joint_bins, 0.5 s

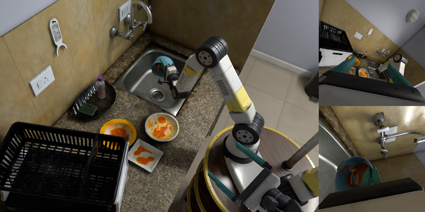R joints 46 32 -12 131 31 -77 85, 311 -726 1019, 7 -100 -7, 2 -7 100, 6. L joints 6 -21 -13 121 64 83 104, 394 74 1367, 33 -91 -24, -82 -40 41, 110. Camera 750 333 2072, -25 -56 -79, -95 28 10

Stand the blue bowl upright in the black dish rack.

107 85 153 119 210 195 99 0 128 128 128 128 128 128 128 255
